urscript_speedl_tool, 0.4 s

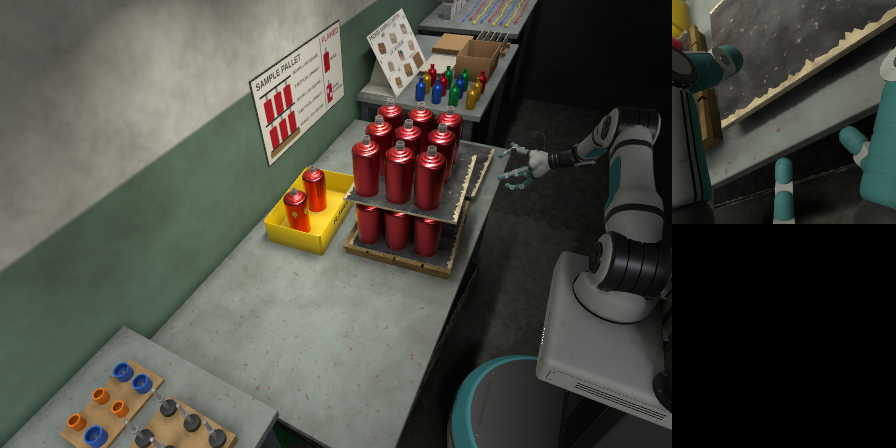R 565 944 1245, -78 47 41, 42 88 -22, 103, tips 0 -60 146, 111 -36 131, 35 49 147, -35 48 147, -111 -36 131. Base. Camera 1040, -5 69 73, 100 8 0

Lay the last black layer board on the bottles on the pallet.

speedl(in_tool([0.028, 0.022, 0.045, -0.03, 0.02, 0.01]), a=5)
rq_move(138)
set_thumb([0.000, 0.035, 0.000])
set_index([0.000, 0.000, 0.000])
set_middle([-0.020, -0.027, 0.000])
set_ring([0.020, -0.030, 0.000])
set_little([0.000, 0.000, 0.000])
set_base([0.000, 0.000, 0.000])
